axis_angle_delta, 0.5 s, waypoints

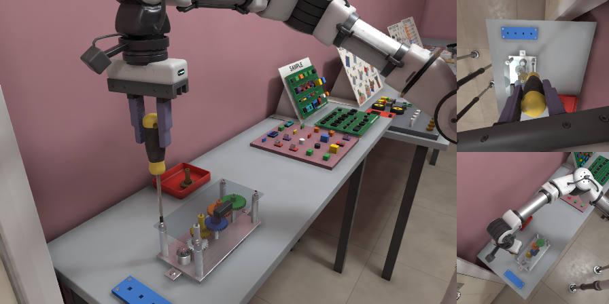R 493 497 1052, -2 1 -100, 83 56 -1, 33. Base. Camera 12 692 1275, 73 -52 -44, -58 -82 1

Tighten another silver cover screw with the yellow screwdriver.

position: 0.0 0.1 0.8; rotation: 0.00 0.01 1.00 49.6; gripper: 2.4
base: 0.0 0.0 0.0
